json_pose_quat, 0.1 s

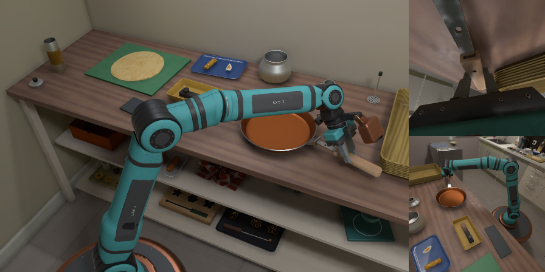R 801 -403 55, 4 -53 -85, 100 8 0, 29. Camera -132 -831 1034, 45 58 -67, 75 -66 -7
{"arm": {"position": [0.801, -0.403, 0.055], "rotation": [0.204, 0.652, 0.706, -0.189], "gripper": 0.029}}

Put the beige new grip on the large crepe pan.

{"arm": {"position": [0.800, -0.392, 0.056], "gripper": 0.000}}
